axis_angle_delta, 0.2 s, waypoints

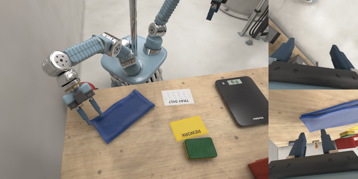R 328 -711 956, 71 -15 -69, 25 97 4, 40. L 425 202 947, 0 0 -100, 0 100 0, 94. Camera 593 -801 1477, -35 44 -83, 80 60 -3

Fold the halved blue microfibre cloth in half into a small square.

right position: 1.9 -1.1 -2.2; rotation: 0.81 0.55 0.22 1.9
left position: 0.0 0.0 0.0
